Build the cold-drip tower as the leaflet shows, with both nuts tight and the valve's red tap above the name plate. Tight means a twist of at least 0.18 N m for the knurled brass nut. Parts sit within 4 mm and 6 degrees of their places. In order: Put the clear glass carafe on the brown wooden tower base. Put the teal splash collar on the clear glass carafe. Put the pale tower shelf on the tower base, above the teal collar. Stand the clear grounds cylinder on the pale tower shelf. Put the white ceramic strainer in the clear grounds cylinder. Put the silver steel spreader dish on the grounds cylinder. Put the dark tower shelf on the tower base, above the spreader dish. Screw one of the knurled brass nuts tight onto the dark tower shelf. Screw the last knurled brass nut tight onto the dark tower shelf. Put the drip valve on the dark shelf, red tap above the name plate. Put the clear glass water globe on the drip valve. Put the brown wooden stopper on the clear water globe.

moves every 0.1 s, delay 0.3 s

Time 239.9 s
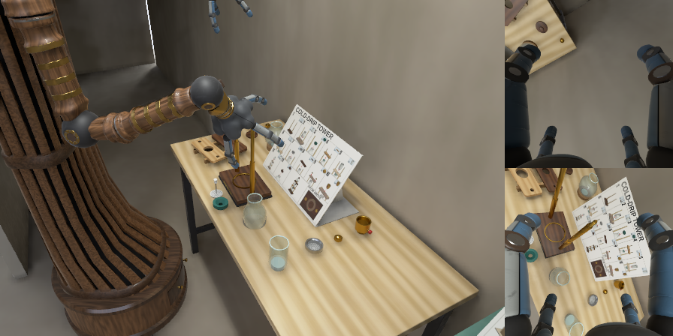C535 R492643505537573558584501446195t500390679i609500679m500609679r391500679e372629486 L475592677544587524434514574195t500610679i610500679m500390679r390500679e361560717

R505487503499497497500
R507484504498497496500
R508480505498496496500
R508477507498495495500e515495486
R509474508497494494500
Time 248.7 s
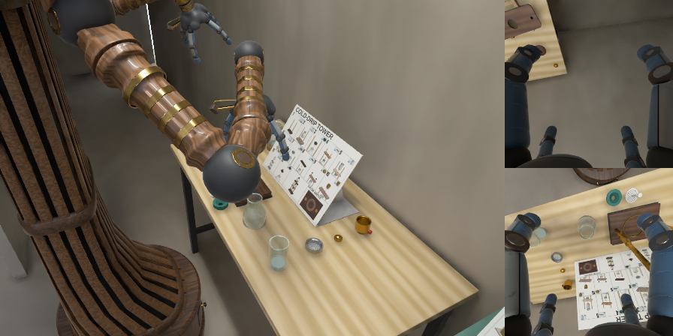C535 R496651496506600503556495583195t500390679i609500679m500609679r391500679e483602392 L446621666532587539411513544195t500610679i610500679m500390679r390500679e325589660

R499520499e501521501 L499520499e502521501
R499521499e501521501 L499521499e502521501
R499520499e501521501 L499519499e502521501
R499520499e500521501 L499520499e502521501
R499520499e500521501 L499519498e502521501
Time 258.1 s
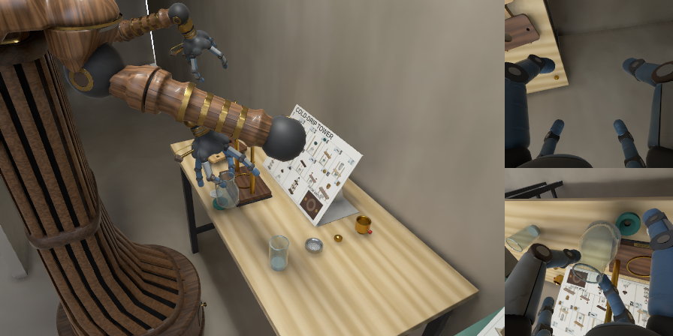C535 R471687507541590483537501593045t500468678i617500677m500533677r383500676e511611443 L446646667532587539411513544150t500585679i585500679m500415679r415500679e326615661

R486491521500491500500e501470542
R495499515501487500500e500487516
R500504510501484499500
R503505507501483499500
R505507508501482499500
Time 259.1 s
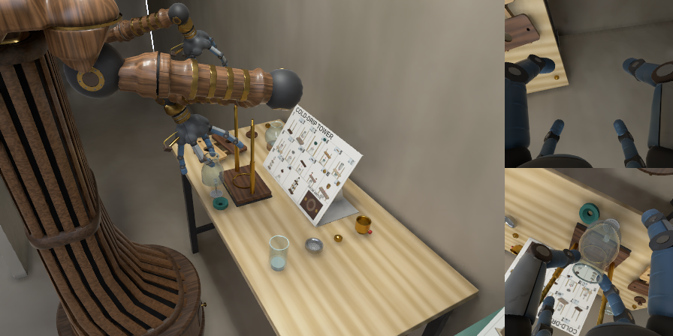C535 R459684530546589503494500600045t500468678i616500677m500533677r384500677e513595478 L446646666532587539411513544150t500585679i585500679m500415679r415500679e326615661

R518513511501488500500
R524512513501493501500m504482492
R531510514501497501500e504486485
R536508515e504485485
R537504515e503486487
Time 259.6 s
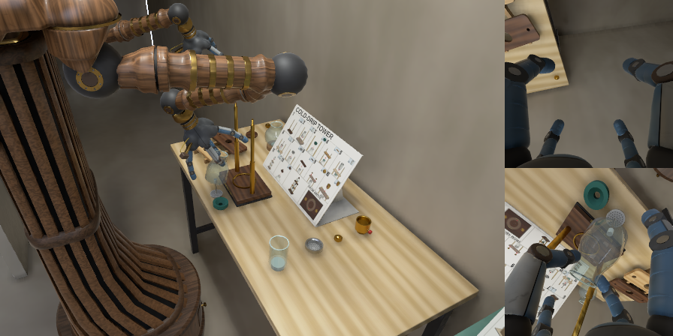C535 R466688536546587517463501593045t500468678i616500677m496533677r384500677e515584475 L446646666532587539411514544150t500585679i585500679m500415679r415500679e326615661

R531502512
R521501508
R512499504
hold
R500499499
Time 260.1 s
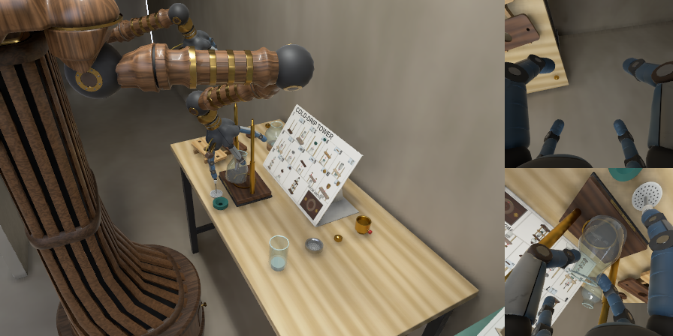C535 R484692544545588519461500592046t500467678i616500677m500533677r384500677e517578469 L446646667532587538411514544150t500585679i585500679m500415679r415500679e326615661

hold
hold
R499500498502502497500
R498501498504504495500
R497502499505505493500
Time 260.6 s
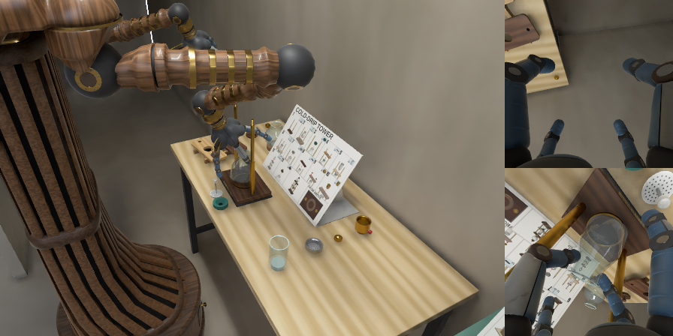C535 R487692545545587519461500592046t500467678i616500677m500533677r384500677e517577467 L446646666532587539411514544150t500585679i585500679m500415679r415500679e326615661

R497503499505505492500
R497504498506506492500
R497504498506506492500e495520513
R497503498505505492500e495517514
R498502499504504494500m499482492
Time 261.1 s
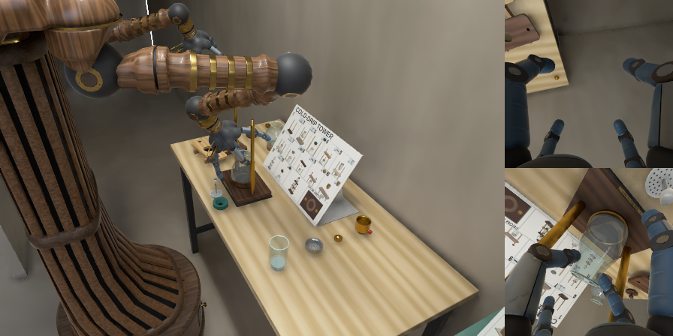C535 R487693545554581521467497594046t500467678i616500677m501533677r384500677e516584470 L446646666532587538411514544150t500585679i585500679m500415679r415500679e326615661

R498501498503503496500
hold
hold
hold
R499503499501500498500
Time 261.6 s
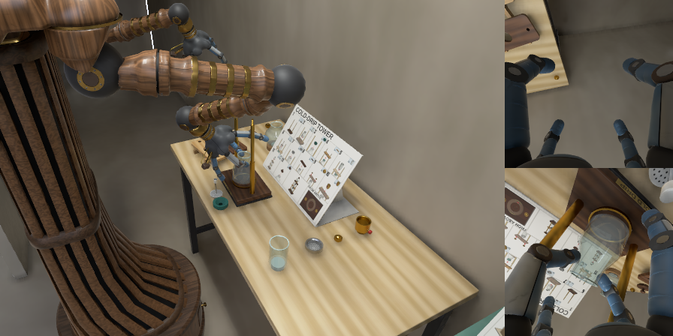C535 R486695545565573523475492597046t500467678i616500677m500533677r384500677e514593476 L446646666532587538411514544150t500585679i585500679m500415679r415500679e326615661

R499507499502500497500
R499508498502500497500
R499506498
R499503498
R498501498
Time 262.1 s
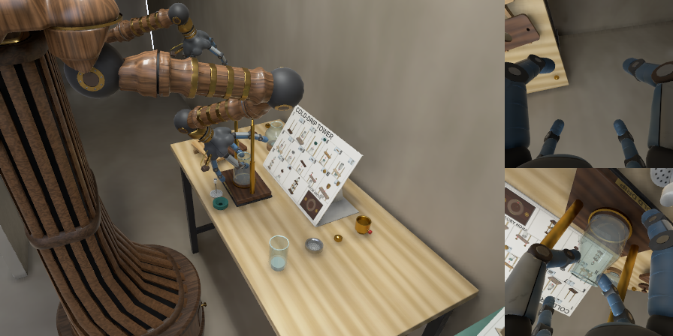C535 R486696545567570524475491596046t500467678i616500677m500533677r384500677e513595477 L446646666532587538411514544150t500585679i585500679m500415679r415500679e326615661

R499502499
R500503500
hold
hold
Rt500493500i498500500m500504500r505500502
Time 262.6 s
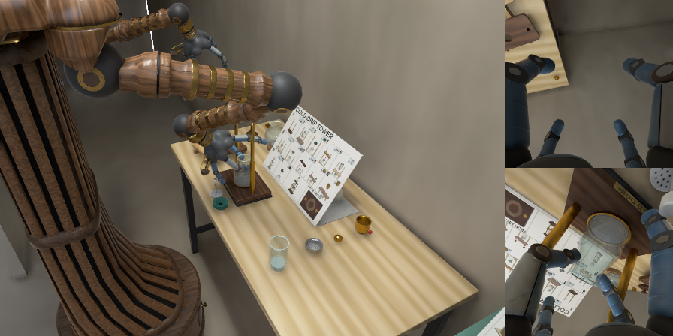C535 R486699545568569524475491596046t500467678i616500677m500533677r384500677e513598477 L446646666532587539411514544150t500585679i585500679m500415679r415500679e326615661

Rt500495498i501500499
Rt500495498i500500499m500504499
Rt500493499i499500500m500504499r503500501
R499500498t500496502m500505500
Ri497500501m501506501
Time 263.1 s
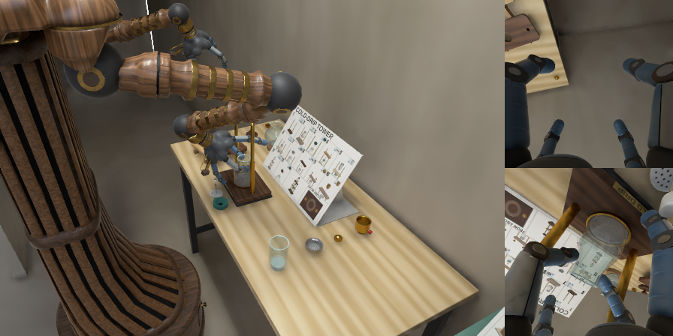C535 R486699545568569524475491596053t500463677i615500677m499536677r388500678e512598477 L446647666532587538411514544150t500585679i585500679m500415679r415500679e326615661

Ri497500501m501508502
Rm501509503
Rt500501500i498500500m501509502
Ri498500500m500509502
Ri498500500
Ri497500501m499509502
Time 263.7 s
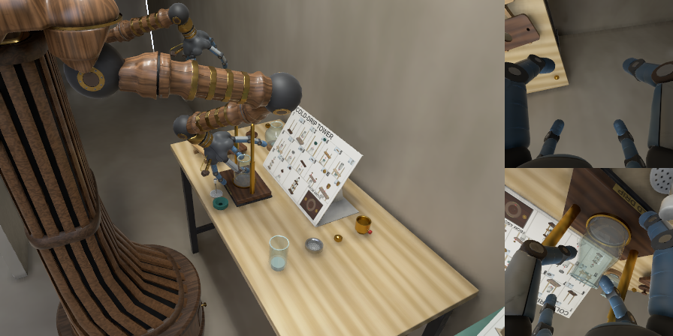C535 R486699545568569524475491596061t500459678i612500678m500540677r390500679e513598477 L446646666532587539411514544150t500585679i585500679m500415679r415500679e326615661

R499498501i496500501
R498494500500500501500e501493502
R496488499499500502500m498509502
R491481497498500504500i497500500
R487476494498500507500
R482476490496500510500i497500500m499505501
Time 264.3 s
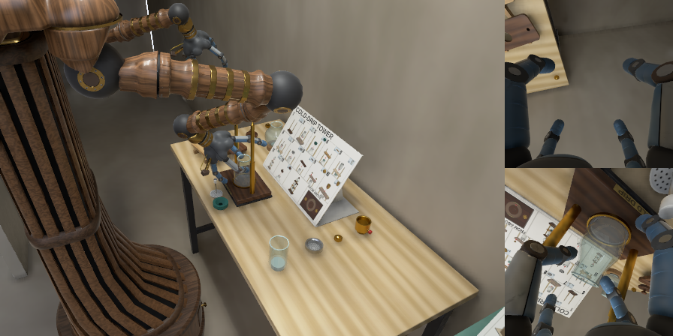C535 R486698544567570524475491596063t500460678i607500679m500543678r390500679e513597477 L446646666532587539411514544150t500585679i585500679m500415679r415500679e326615661

R477479485495500514500t500499500i497500500e505483483
R473481483495500516500i497500500e505483481
R471484483495501516500i496500500m500501500
R470490484496504514500t500499501i496500500
R471497485498508513500i496500500
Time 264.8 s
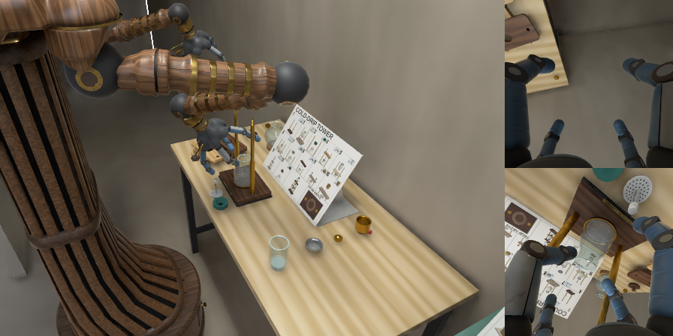C535 R476687539553583519476493597071t500459678i602500679m498550680r390500679e516589471 L446646667532587538411514544150t500585679i585500679m500415679r415500679e326615661

R475504485500511512500i496500500e499519484
R480508486501512512500e499518480
R488507487500513511500
R496505489499514511500
R501505489499514511500
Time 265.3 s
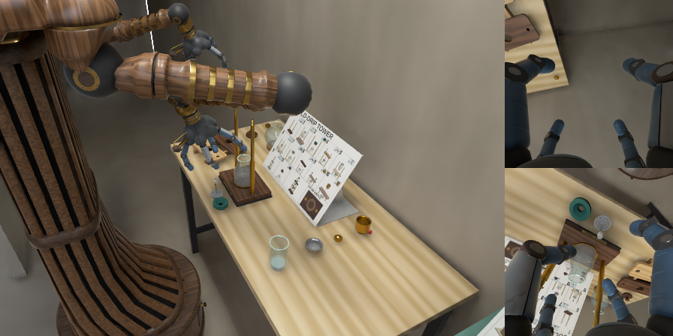C535 R460685531532594511491491599073t500458679i596500679m498551680r390500679e516592462 L446647667532587538411514544150t500585679i585500679m500415679r415500679e326615661

R504505488499513511500
R505503489500513511500
R507503488499513510500
R512502483498512509500e496499465
R516501480499510507500e496493462
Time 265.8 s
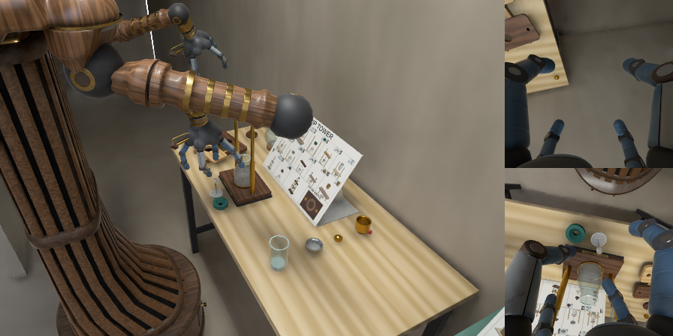C535 R459689525514599504518493598073t500458679i595500679m498551680r390500679e515599446 L446646666532587538411514544150t500585679i585500679m500415679r415500679e326615661

R514500483499507504500e497494470
R509500488499504503500
R504500494
R501500498
hold
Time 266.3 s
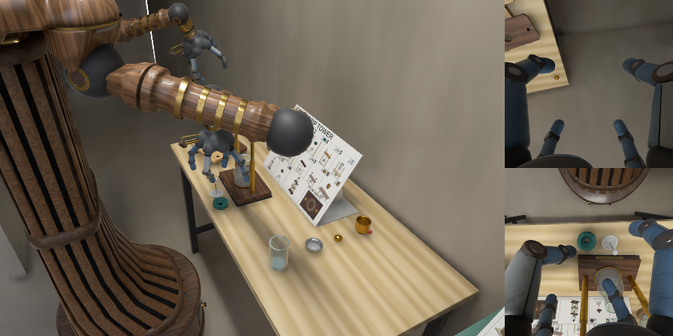C535 R465690517501600501537499593073t500458679i595500679m498551680r390500679e513599428 L446646666532587539411514544150t500585679i585500679m500415679r415500679e326615661

hold
Rt500499500m500501500
Rt500490503i502500500m500509502
Rt500468506i507500501m501527504
Rt500451504i509500501m501540502
Rt500446497i509500500m502544498
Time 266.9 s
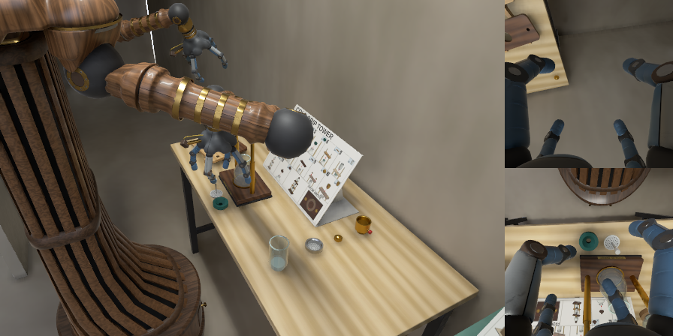C535 R465690516500600500537500593074t500457679i595500679m498551680r390500679e512598426 L446646666532587538411514544150t500585679i585500679m500415679r415500679e326615661

Rt500463494i508500499
Rt500480495m501522496
hold
Ri501500500
Rt500499499m500502499
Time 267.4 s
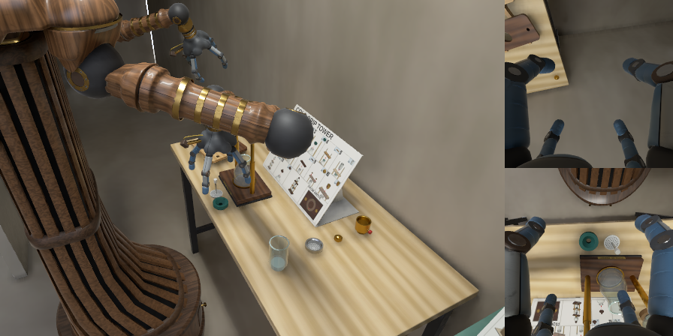C535 R465690516500600500537500593187t500395680i608500679m500601681r390500679e512598426 L446646666532587538411514544150t500585679i585500679m500415679r415500679e326615661

R500501499t500507500i496500501m500498500r503500500
R500505499501500499500t500513500i490500501m500492500r509500500
R499512499i488500500m500489500r512500500
R499523499t500508500i489500500m500489500r511500500
R500533498t500505499i490500499m500490499r511500499
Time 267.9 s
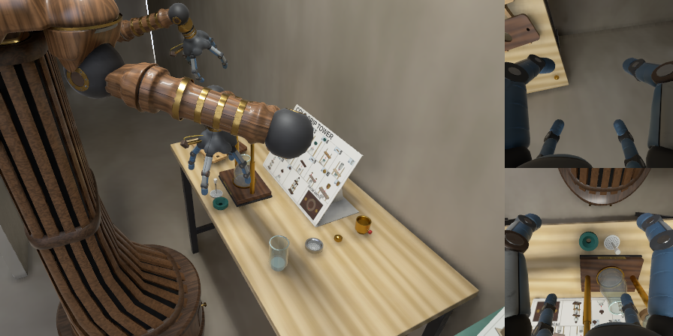C535 R466690516500600500537500593194t500394679i608500679m500608679r392500679e512598426 L446646666532587538411514544150t500585679i585500679m500415679r415500679e326615661

R500537499500500500500t500504500i489500500m500490500r511500500
R500535499500500501500t500504500i489500500m500490500r511500500e495517504
R499526499t500506500i488500500m500489500r512500500e497511504
R499515498500500500500t500507500i489500500m500489500r512500500
R499506498t500508500i489500500m500489500r512500500
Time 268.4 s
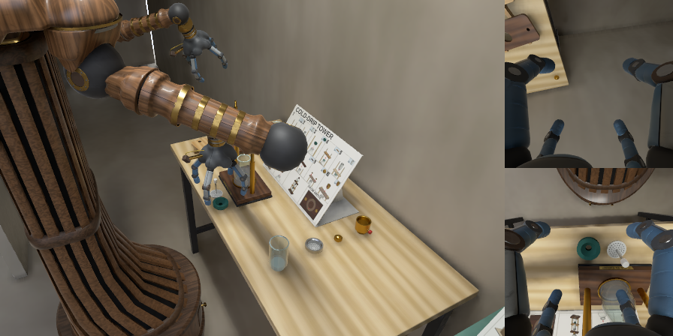C535 R465706516500600500537500593164t500407679i589500679m500591679r410500679e510607426 L446646666532587538411514544150t500585679i585500679m500415679r415500679e326615661

Rt500508500i488500500m500489500r512500500
R500500499t500509500i488500500m500489500r512500500
Rt500509500i488500500m500488500r512500500
Rt500509500i488500500m500488500r512500500
Rt500509500i488500500m500488500r512500500
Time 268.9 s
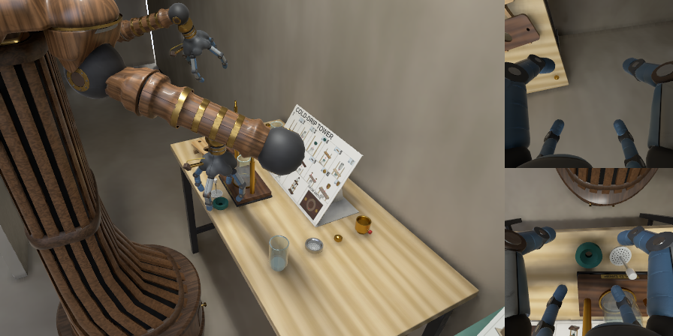C535 R465712516500600500537500593137t500418679i573500679m500575679r428500679e509611427 L446646666532587539411514544150t500585679i585500679m500415679r415500679e326615661

Rt500511500i488500500m500488500r512500500
Rt500512500i488500500m500488500r512500500
Rt500512500i494500500m500487500r505500500
Rt500512500i494500500m500494500r505500500
Rt500512500i496500500m500494500r504500500
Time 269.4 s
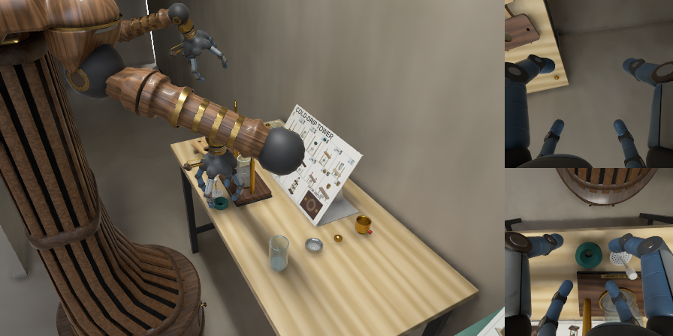C535 R466712516500600500537500593105t500433679i555500679m500558679r445500679e509611427 L446646666532587538411514544150t500585679i585500679m500415679r415500679e326615661

Rt500501499i497500499m500497499r503500499
Rt500505498i489500497m500489497r511500497
Rt500504500i499500500m500499500r501500500
R499501499t500504501
R499503499t500503501
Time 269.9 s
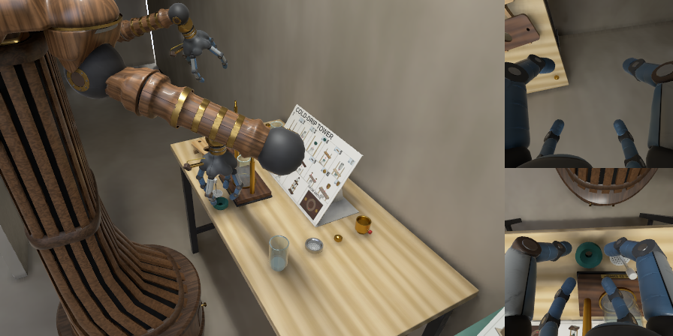C535 R466712516500600500537500593080t500447679i547500679m500547679r453500679e509611427 L446646666532587538411514544150t500585679i585500679m500415679r415500679e326615661

R500505499t500502500
R500505499
R500506499
R500508499
R499509499
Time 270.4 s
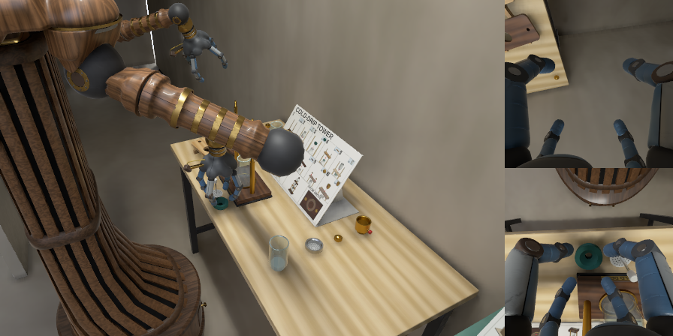C535 R465714516500600500537500593074t500452679i546500679m500546679r454500679e509611427 L446646666532587538411514544150t500585679i585500679m500415679r415500679e326615661

R499510499
R499511499
R500511499
R500511499
R500512499
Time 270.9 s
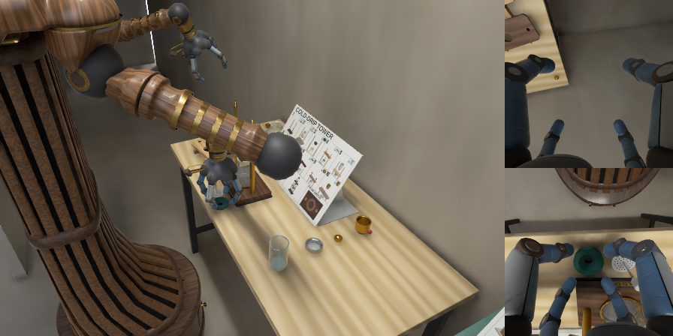C535 R465719516500600500537500593074t500453679i546500679m500546679r454500679e508614427 L446646666532587538411514544150t500585679i585500679m500415679r415500679e326615661

R499508498
hold
R500500499
hold
hold
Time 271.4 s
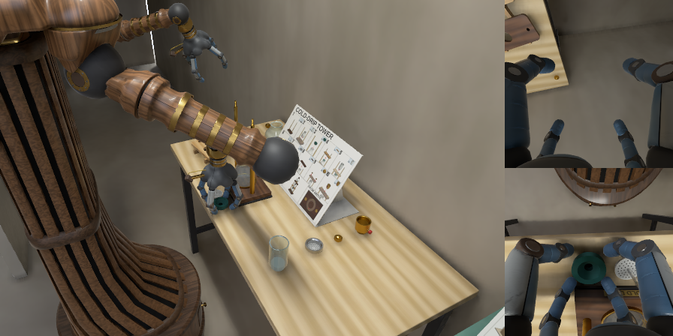C535 R465725516500600500537500593073t500453679i546500679m501546679r454500679e506618428 L446646666532587538411514544150t500585679i585500679m500415679r415500679e326615661

Rm499501500
hold
Rm499502500
R501499500
hold
R500500499
R500500499m498503500
Rt500504500i496500500m499497500r504500500
Rt500510500i490500500m499491500r510500500
Rt500512500i488500500m499490501r512500500
Rt500508500i493500500m499493500r507500500
Rt500504499i494500498m500494498r506500498
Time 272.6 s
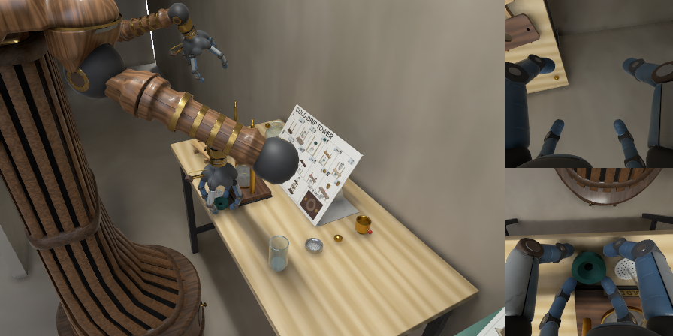C535 R466724516500600500537500593072t500454679i546500679m501545678r454500679e506618427 L446646666532587539411514544150t500585679i585500679m500415679r415500679e326615661

Rt500508496i487500494m500487494r512500495
Rt500514493i479500490m501479490r519500491
Rt500514493r519500491
R499497499m501480491
R499492499
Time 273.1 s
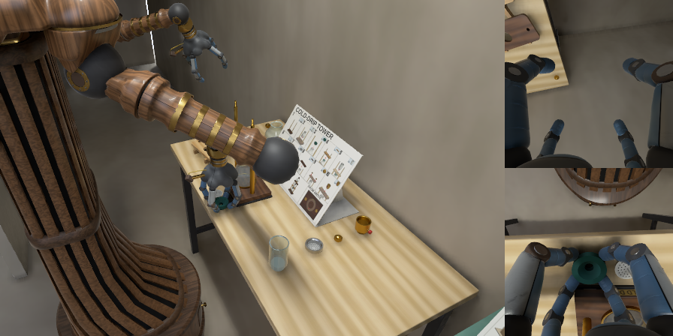C535 R466725516500600500537500593054t500463679i536500678m500537678r465500678e506618428 L446646666532587539411514544150t500585679i585500679m500415679r415500679e326615661

R499483499r517500492e504489501
R499470501e507483501
R497460504501500499500e508482501
R494454509504500496500e507484502
R491451514506500495500e507484507
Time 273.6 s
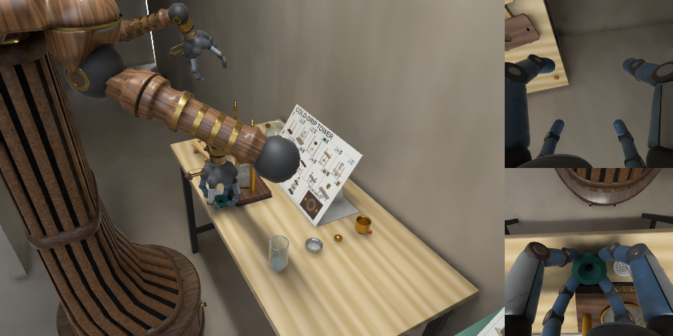C535 R466721516500600500537500593052t500465678i535500678m500536678r466500677e507615427 L446646666532587538411514544150t500585679i585500679m500415679r415500679e326615661

R492451519e509483518
R493452524500500500500e510484529
R495453527498500502500e510482534
R501458528497500503500e509481532
R515470527496500503500e507482526
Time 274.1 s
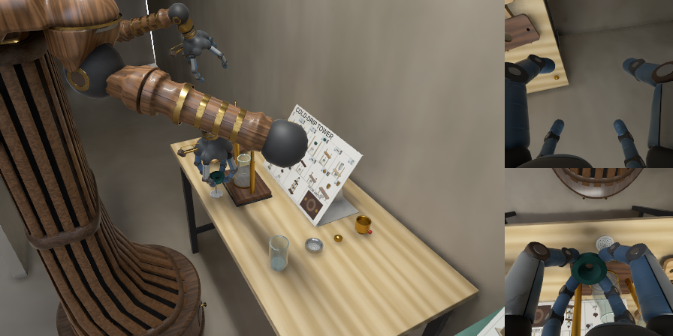C535 R463696523505600506537492592052t500465678i535500678m500536678r466500677e511606431 L446646666532587539411514544150t500585679i585500679m500415679r415500679e326615661

R527483524496500503500e505485517
R536495520
R538502517
R537504515i480499491m502480491r517501493
R532503513e501497503
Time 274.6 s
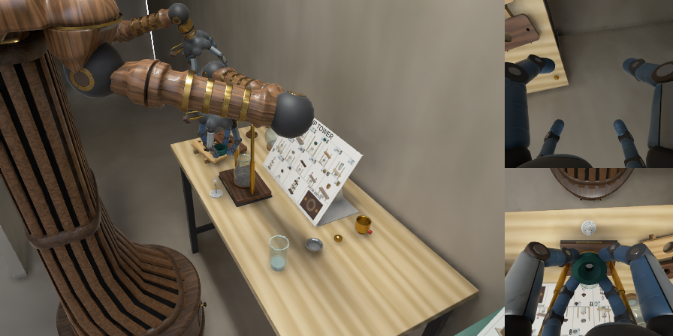C535 R468677537500600500538500593052t500465678i535500678m500536678r466500677e516596445 L446647667532587538411514544150t500585679i585500679m500415679r415500679e326615661

R522502509e501497503
R513501505e500500502
Re500500501
hold
hold
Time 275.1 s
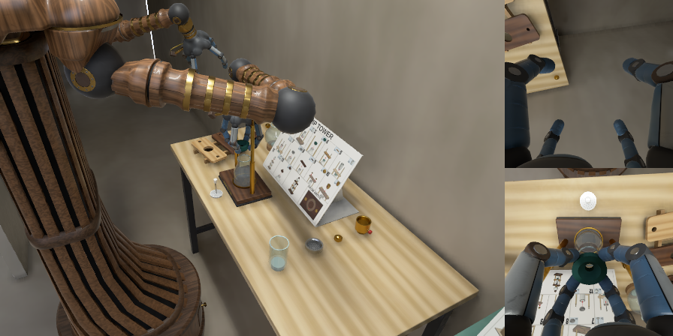C535 R486679545499600500538501593052t500465678i535500678m500536678r466500677e516595447 L446646666532587539411513544150t500585679i585500679m500415679r415500679e326615661

hold
R499505498502500496500
R499512497504500492500i480500491r516499493
R498518497505500489500
R497520497506500488500
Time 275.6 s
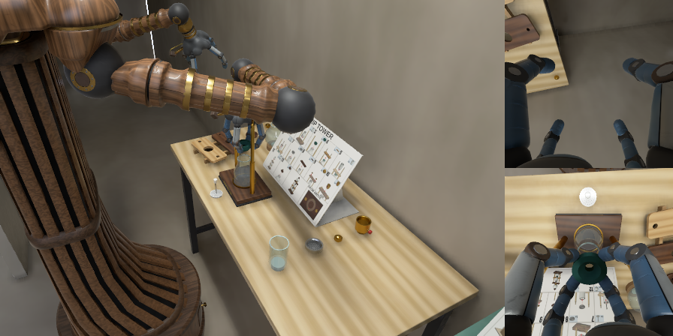C535 R488679546500600500538500593052t500465678i536500678m500536678r467500677e516595447 L446646666532587539411514544150t500585679i585500679m500415679r415500679e326615661

R497517498504500492500
R498512498e499504503
R498507498
R497502498
R496500497
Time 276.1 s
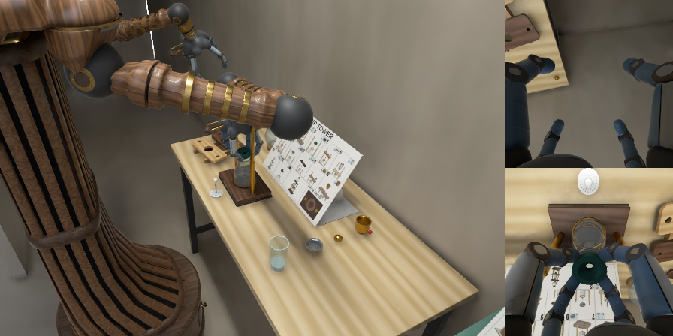C535 R488688545517598508537487592052t500464678i535500678m500536678r466500677e515599446 L446646666532587538411514544150t500585679i585500679m500415679r415500679e326615661

R496500497500500501500
R498499498498500504500
R500499499497500507500
R502499500497500508500
R502499500497500508500
